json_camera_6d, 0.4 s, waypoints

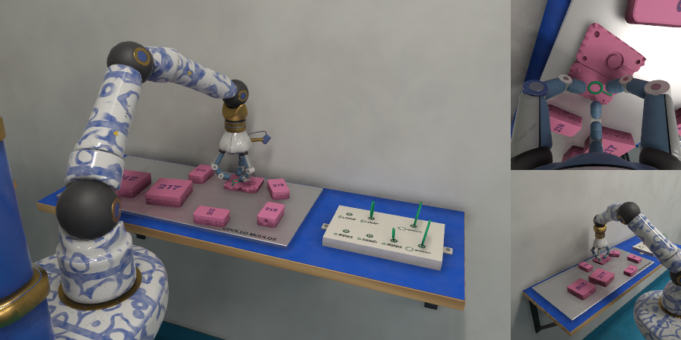R -56 25 1352, 0 92 39, -29 37 -88, 32, tips 0 -24 132, 21 12 133, -21 12 132. Base. Camera 584, 0 -92 -40
{"arm": {"position": [-0.056, 0.025, 1.352], "rotation": [0.957, 0.117, -0.267, -0.291, 0.371, -0.882], "gripper": 0.032, "thumb": [0.000, -0.024, 0.132], "index": [0.021, 0.012, 0.133], "middle": [-0.021, 0.012, 0.132]}, "base": [0.000, 0.000, 0.000]}

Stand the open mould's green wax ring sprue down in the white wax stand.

{"arm": {"position": [-0.056, 0.038, 1.358], "rotation": [0.957, 0.116, -0.266, -0.290, 0.372, -0.882], "gripper": 0.033, "thumb": [0.000, -0.024, 0.132], "index": [0.021, 0.012, 0.133], "middle": [-0.021, 0.012, 0.133]}, "base": [0.000, 0.000, 0.000]}
